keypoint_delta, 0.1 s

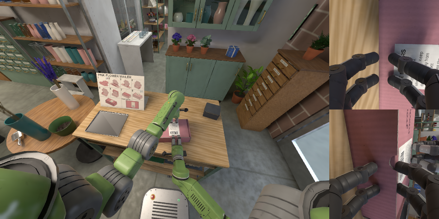R 74 710 336, -1 39 92, 0 -92 39, 23, tips 18 -16 146, 18 23 147, -18 24 148, -18 -14 145. L 66 678 487, 0 99 13, 1 13 -99, 12, tips 18 13 145, 18 -15 147, -18 -15 147, -18 13 145. Base. Camera 770, 0 76 65, 100 0 0

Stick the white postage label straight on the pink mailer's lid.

R502508511502489504501517493t500500500i500494499m500491498r500498501 L499508499498502489499500507t500508503i500500500m500500500r500505503 B500500500
